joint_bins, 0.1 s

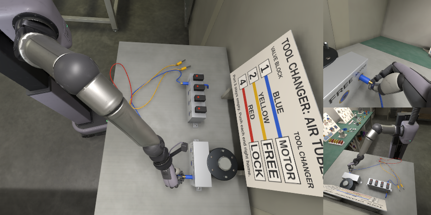R joints 133 44 -32 78 60 15 0, 442 -657 49, 56 -16 -82, -27 -96 0, 0, tips 12 31 105, 15 44 106, 5 38 52, -8 36 47. Torso joints 755. Base. Camera 342 -598 705, 14 33 -93, 97 -25 5

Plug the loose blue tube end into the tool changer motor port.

131 130 129 128 131 130 122 2 128 120 130 127 138 131 128 128 130 128 128 130 128 128 128 128
